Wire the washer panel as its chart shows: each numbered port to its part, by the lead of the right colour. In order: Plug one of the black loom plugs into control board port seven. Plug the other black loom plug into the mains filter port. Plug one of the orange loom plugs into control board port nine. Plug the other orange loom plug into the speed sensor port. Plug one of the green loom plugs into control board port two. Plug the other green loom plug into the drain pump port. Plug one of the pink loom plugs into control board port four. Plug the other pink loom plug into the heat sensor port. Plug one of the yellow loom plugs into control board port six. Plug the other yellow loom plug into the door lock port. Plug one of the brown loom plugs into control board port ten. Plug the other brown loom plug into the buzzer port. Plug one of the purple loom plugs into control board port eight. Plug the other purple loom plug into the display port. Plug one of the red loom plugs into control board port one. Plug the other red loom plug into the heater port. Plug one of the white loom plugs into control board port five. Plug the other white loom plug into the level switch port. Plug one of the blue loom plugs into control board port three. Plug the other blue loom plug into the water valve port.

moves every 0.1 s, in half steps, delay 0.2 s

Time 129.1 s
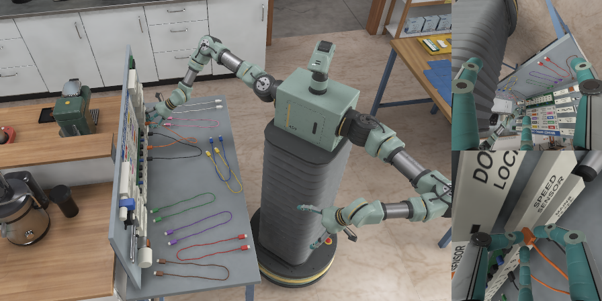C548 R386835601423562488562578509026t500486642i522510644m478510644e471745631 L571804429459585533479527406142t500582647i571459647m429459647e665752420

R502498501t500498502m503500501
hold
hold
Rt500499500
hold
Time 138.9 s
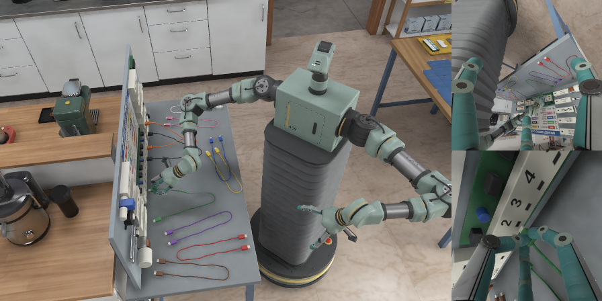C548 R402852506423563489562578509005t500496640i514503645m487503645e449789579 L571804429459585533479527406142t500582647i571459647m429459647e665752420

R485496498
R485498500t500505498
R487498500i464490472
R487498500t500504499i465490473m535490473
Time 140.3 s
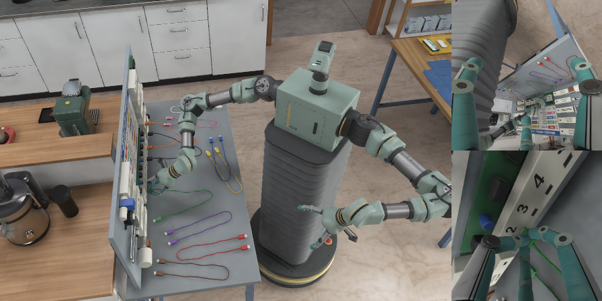C548 R399852506423563488563577509005t500497639i514504645m487504645e449788577 L572804429459585533479527406142t500582647i571459647m429459647e665752420

R485498500t500501500
R494498502t500510492i469485476m531485476
R503498503
R505498503
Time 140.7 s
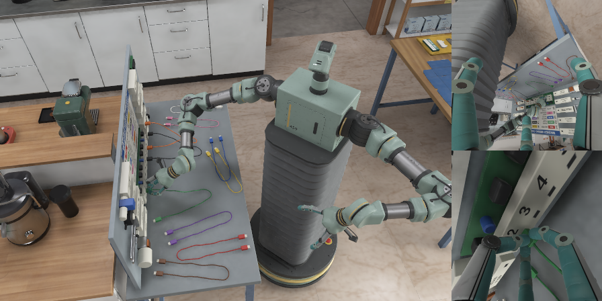C548 R398852505423563488563577509005t500497640i514505645m487504645e449788577 L572804429459585533479527406142t500582647i571459647m429459647e665752420

Rt500510493i468487476m531487476
hold
hold
hold
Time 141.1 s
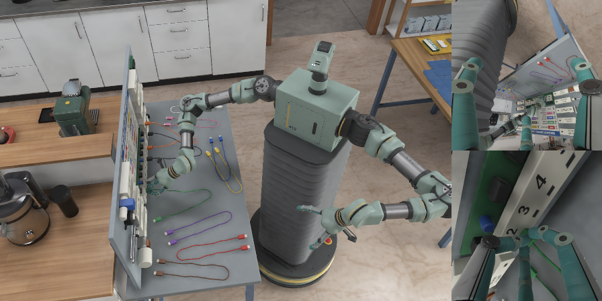C548 R398852506423563488562578509005t500497639i514503645m487503644e449788578 L571804429459585534479527406142t500582647i571459647m429459647e665752420

Rt500496499i485495490m515495490
Rt500488500i507504499m493504499
Rt500490498
Rt500491500i507505499m493506499
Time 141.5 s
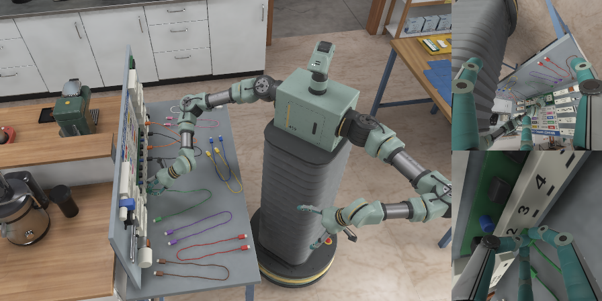C548 R398852506423563488562578509007t500495639i514502644m486502644e449788578 L571804429459585533479527406142t500582647i571459647m429459647e665752420

Rt500500501i507505500m492506500
Rt500500505i501504502m498504502
Rt500500506i498503503m501502503
Rt500497506i496501503m504501503
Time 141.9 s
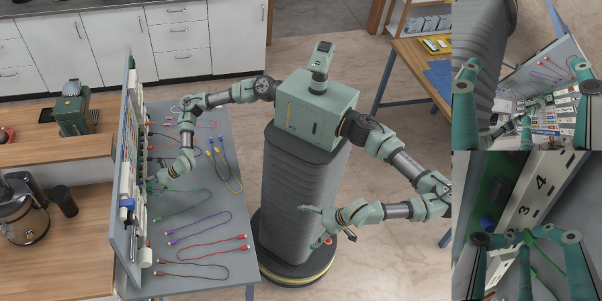C548 R398852506423563488562578509025t500486639i522508643m478509643e449788578 L571804429459585533479527406142t500582647i571459647m429459647e665752420

hold
Rt500498502i498500501
Rt500498501
Rt500497502m501500500
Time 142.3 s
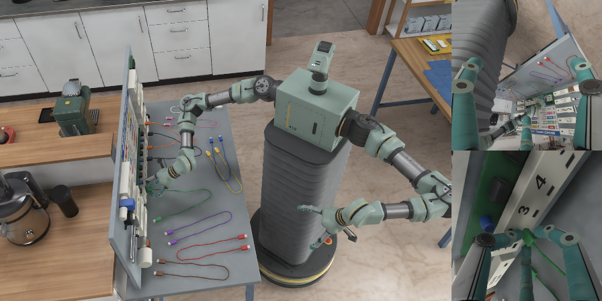C548 R398852506423563488562578509024t500484646i519510646m481510646e449788578 L571804429459585533479527406142t500582647i571459647m429459647e665752420

Rt500496503
Rt500495503
R509496503
R520496504t500494502
R539488503t500495500
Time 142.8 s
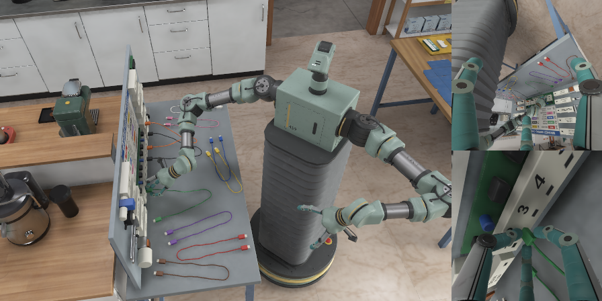C548 R399852506423563488562578509024t500483647i519510647m482510646e449788578 L571804429459585533479527406142t500582647i571459647m429459647e665752420

R556480498t500501499
R569472473502496499500t500504498
R573474445503492497500
R564486416505486494500
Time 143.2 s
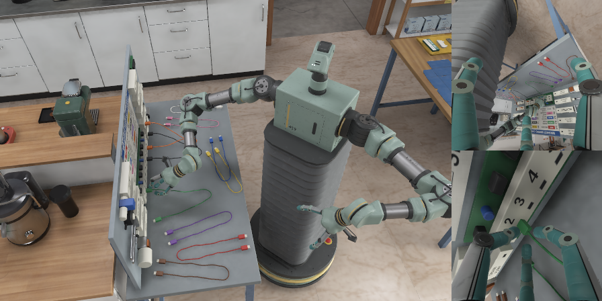C548 R407849505423563488562578509026t500480647i519510647m482510646e449789578 L571804429459585533479527406142t500582647i571459647m429459647e665752420

R550504403503482491500
R523534410503478489500
R501560427500476487500
R486570454501478489500
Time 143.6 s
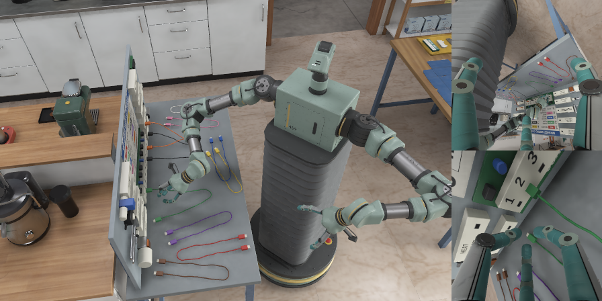C548 R417850488428567482565574517024t500482647i519510647m482510646e450793567 L571804429459585534479527406142t500582647i571459647m429459647e665752420

R482564476500484492500
R488542493
hold
R501502502
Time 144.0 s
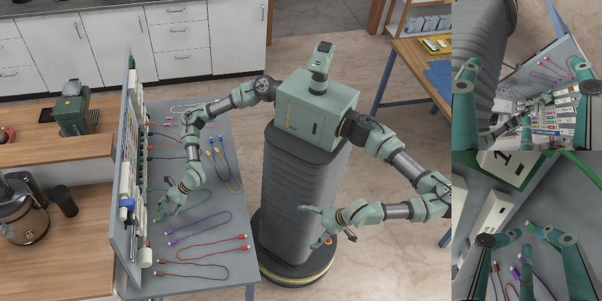C548 R414862482434571475566571525024t500482647i519510647m482510646e451796563 L571804429459585533479527406142t500582647i571459647m429459647e665752420

hold
hold
R488504495500498500500t500494500i502502500m497502500
R474512491500496500500
R469520486500494500500
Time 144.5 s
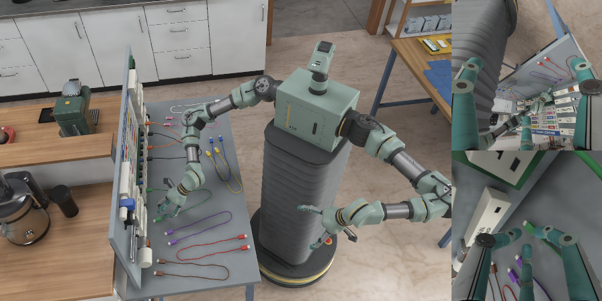C548 R414863481434571475566571525025t500481647i519510647m481511646e451796562 L571804429459585533479527406142t500582647i571459647m429459647e665752420

R474526489
R486528494t500499500
R494528500
R501524502
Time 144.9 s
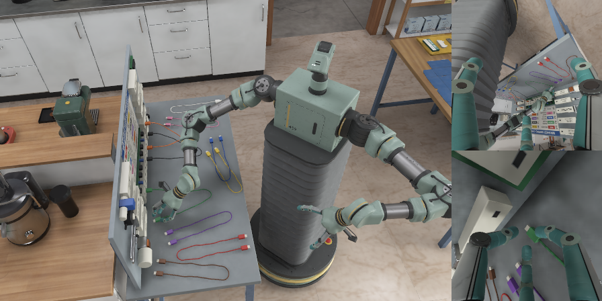C548 R409867479435571473566570527032t500476647i521512647m479512646e452797559 L571804429459585533479527406142t500582647i571459647m429459647e665752420

R502518501
hold
hold
Ri501502500
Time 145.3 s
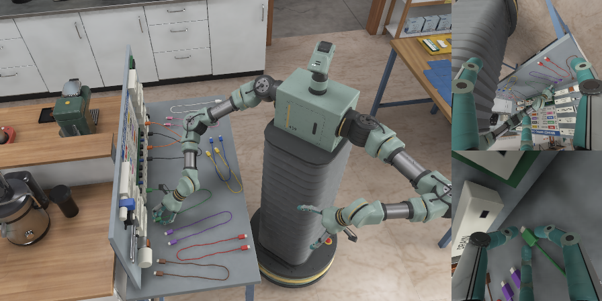C548 R409871479435571473566571527031t500476647i521510646m479511646e453799558 L571804429459585533479527406142t500582647i571459647m429459647e665752420

Ri501503500m500502501
hold
Rt500504500i497501501m502501501
R499502504t500512500i491497501m509496501
Rt500512500i490496501m510496501
R499504504t500506500i494498500m505498500
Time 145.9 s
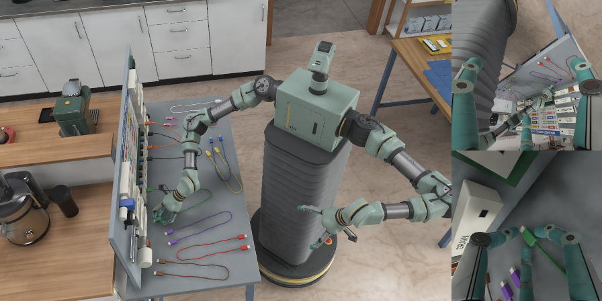C548 R409871479435571473566571527025t500480647i519509646m482509646e453799558 L571804429459585534479527406142t500582647i571459647m429459647e665752420

R499504504t500505496i491497495m509497495
R499504502t500512492i481492487m519492487
Rt500517489i474488482m526488482
Rt500517489i471487478m530487478
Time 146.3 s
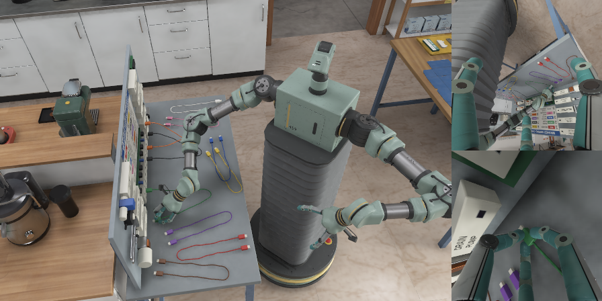C548 R409872479435571473566571527010t500491643i514504645m486504645e453799558 L571804429459585533479527406142t500582647i571459647m429459647e665752420

Rt500516490i469487476m532487476
Rt500514490
Ri468488476
Rt500513491
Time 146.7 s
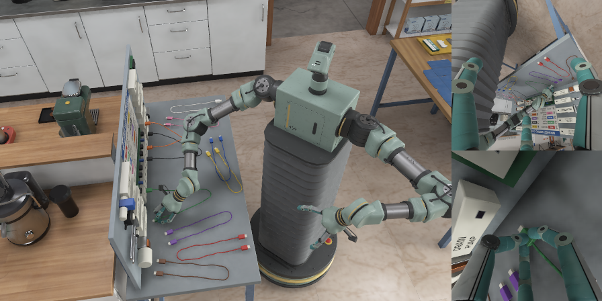C548 R408872479435571473565571527006t500495640i514503644m487503645e453799558 L571804429459585533479527406142t500582647i571459647m429459647e665752420

R503496503500502500500t500512492
R507474504499506502500e495490497
R514446504498510507500t500511493m532489476
R520420502495522512500
R521416502496530516500i467489475m532489475
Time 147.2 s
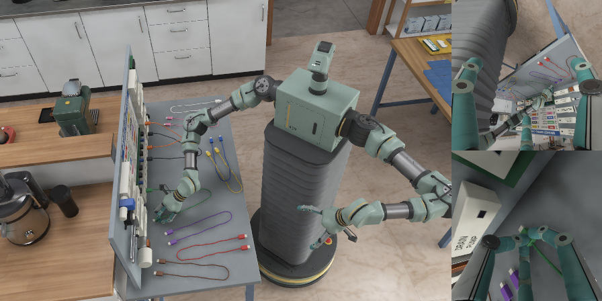C548 R409868479433569474565572524006t500496640i514503644m486503645e452798559 L571804429459585534479527406142t500582647i571459647m429459647e665752420

R505434496496532514500
R486458494497526511500
R480480496498516507500m533489475
Rt500510494m533490475
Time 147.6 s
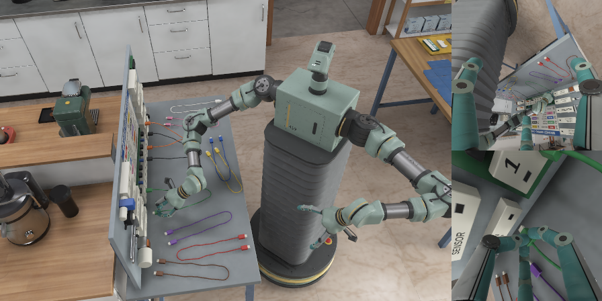C548 R410856479424563485562578511005t500496640i514503644m487503644e453798555 L571804429459585533479527406142t500582647i571459647m429459647e665752420

Ri467490475
Ri466490475
hold
R501498502i466490474
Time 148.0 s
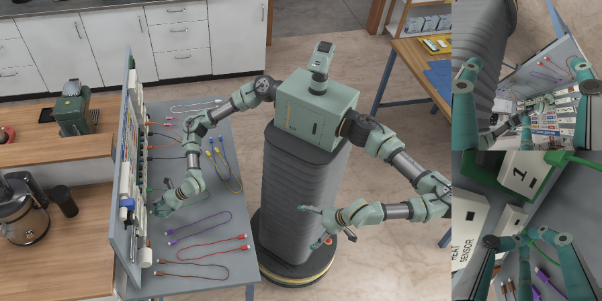C548 R409855479422562488561578509005t500496640i514503644m487503645e453799554 L571804429459585534479527406142t500582647i571459647m429459647e665752420

R492498500499502498500
R485496500m534490474
R481496499t500509495
R483496499499500498500
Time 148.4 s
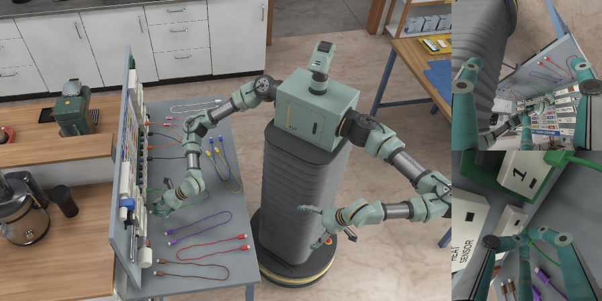C548 R407855478423562488562578509005t500496640i514503644m487503645e453798553 L571804429459585533479527406142t500582647i571459647m429459647e665752420

R484498501i465490473
R485496500t500508495
R485498500m534490473
R485498500
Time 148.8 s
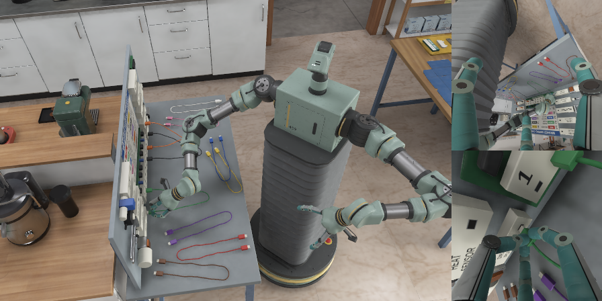C548 R404855478423563488563578508005t500496640i514504645m487503645e453797553 L571804429459585533479527406142t500582647i571459647m429459647e665752420

Rt500507496i466490474
hold
hold
Rt500506497
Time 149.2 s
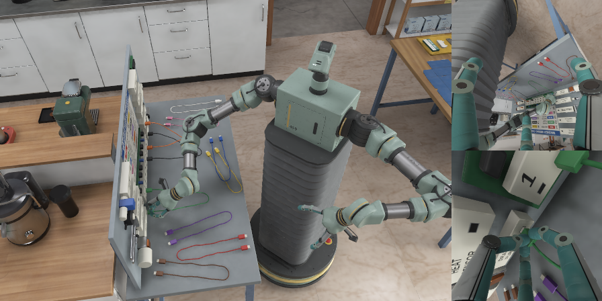C548 R403855478423563488563577509005t500497640i514504644m487504645e453797552 L572804429459585533479527406142t500582647i571459647m429459647e665752420

Rm535490473
R492498502
R488498502t500505497
R481498499
R477498499
R475498499t500504498i465490473
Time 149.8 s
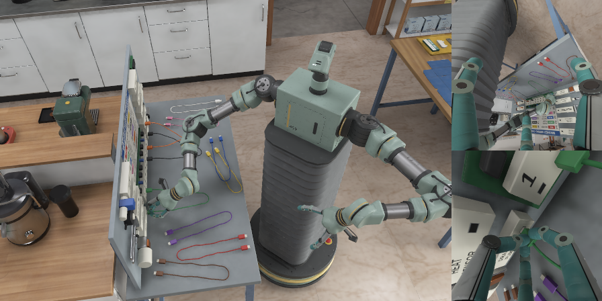C548 R403855478424563488563577509005t500497640i514504645m487504645e453797552 L571804429459585534479527406142t500582647i571459647m429459647e665752420

Rt500503499
Rm534490473
R495498504t500511492i469485477m530486477
R503498503
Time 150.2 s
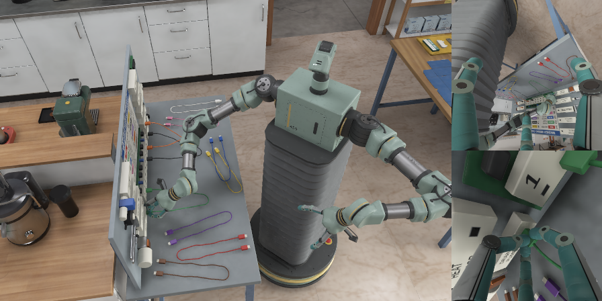C548 R402855477424564488563577509005t500497640i514505644m487505644e453797551 L572804429459585533479527406142t500582647i571459647m429459647e665752420

R503498503i469486477
R503498503
hold
hold
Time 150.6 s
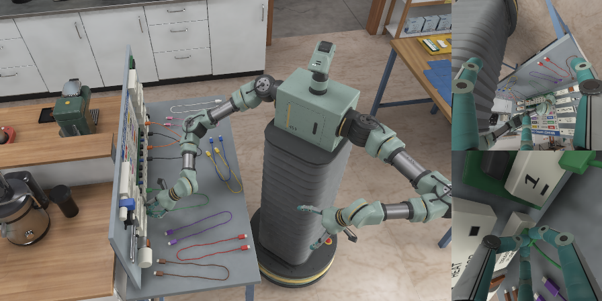C548 R402855478423563488563577509005t500497640i514504644m487503644e453797552 L571805429459585534479527406142t500582647i571459647m429459647e665752420

Ri469488477
Rt500497499i485495491m514495491
Rt500488500i507504499m493504499
Rt500490498
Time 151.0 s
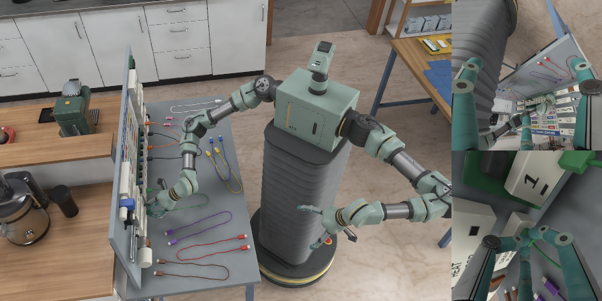C548 R402855478423563488563578508005t500497640i514503644m487503644e453797552 L571804429459585533479527406142t500582647i571459647m429459647e665752420

Rt500489500i507505499m494506499
Rt500499501i507506500m492507500
Rt500500505i501503502m498504502
Rt500500506i498502503m501502503
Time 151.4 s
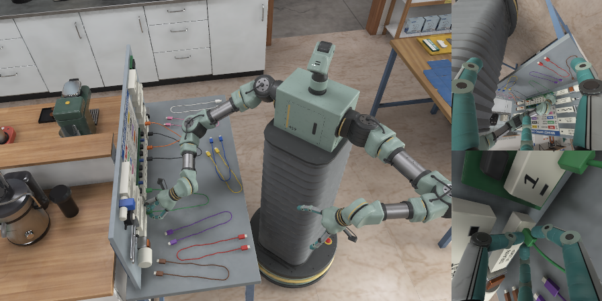C548 R402855478423563488563578508023t500485639i521507643m481507643e453797552 L571804429459585533479527406142t500582647i571459647m429459647e665752420

Rt500498506i496501503m504500503
Rt500498503
Rt500498502
Rt500498501
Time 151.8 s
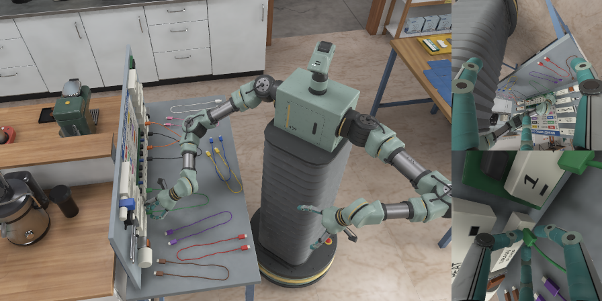C548 R402855478423563488563578508025t500484645i520510646m480511646e453797552 L571804429459585533479527406142t500582647i571459647m429459647e665752420

Rt500497502i499500500
Rt500496502
Rt500495502
R501498502t500494502
R511498503t500494502
R523494508t500494501
R541484519
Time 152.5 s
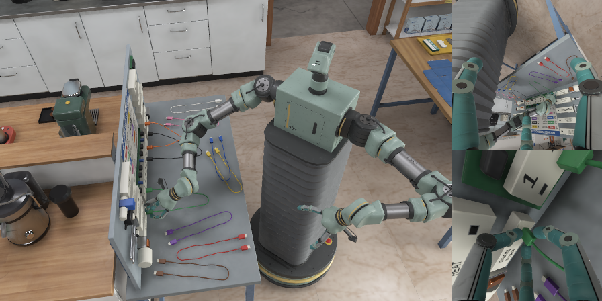C548 R403855478423563488563578508024t500483647i518510646m482510646e453797552 L571804429459585533479527406142t500582647i571459647m429459647e665752420

R554470534498500499500t500502499
R555456563497502497500t500504499
R544448591494504495500t500504499
R532448612494506495500
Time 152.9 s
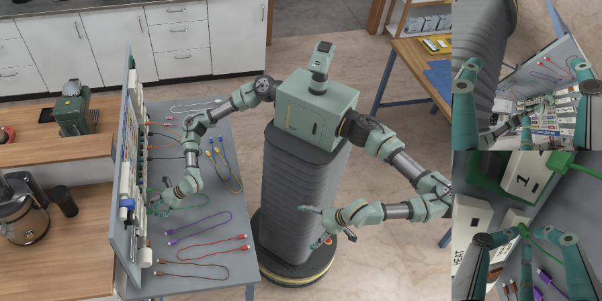C548 R410852481424563487563577508026t500479647i518510646m482510646e452797559 L571804429459585534479527406142t500582647i571459647m429459647e665752420

R524452620494506495500e484452607
R516456623496506495500t500501500
R513460626496506495500
R509464627496506495500
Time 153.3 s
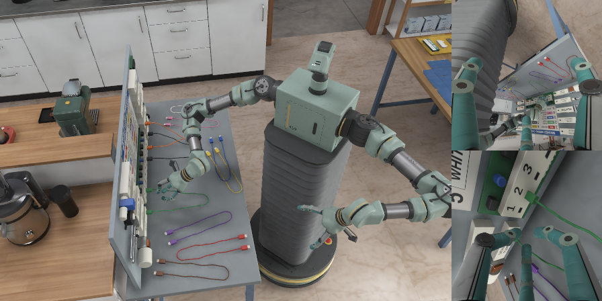C548 R416843500425565487565576503024t500482647i518510646m482510646e449789579 L571804429459585533479527406142t500582647i571459647m429459647e665752420

R507466627497506497500
R505468628499506496500
R505470628
R503474629499506496500
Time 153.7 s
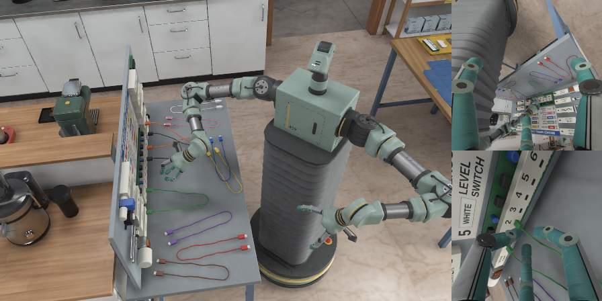C548 R417837523426567488567574499024t500483647i518510646m482510646e451776599 L571804429459585533479527406142t500582647i571459647m429459647e665752420

R501478629
R499482628499506498500
R499484628501504498500
R499490628501504498500
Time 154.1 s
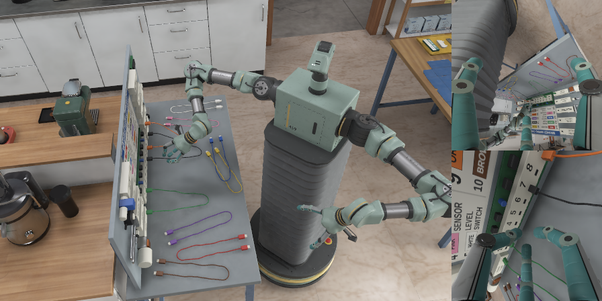C548 R417833546427568490568573497024t500483647i518510646m482510646e456757615 L571804429459585533479527406142t500582647i571459647m429459647e665752420

R498492630501504498500
R496498631501504498500e545420537
R495502629502506499500
R494508627502506499500
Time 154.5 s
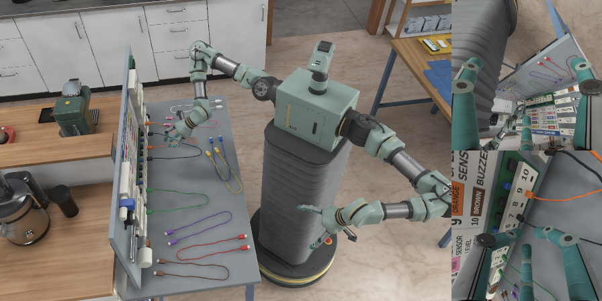C548 R417832569428569492569572495024t500483647i518510646m482510646e464739623 L571804429459585533479527406142t500582647i571459647m429459647e665752420

R494516627504504499500
R493522628504504499500
R490530626504504499500
R489536622504506499500
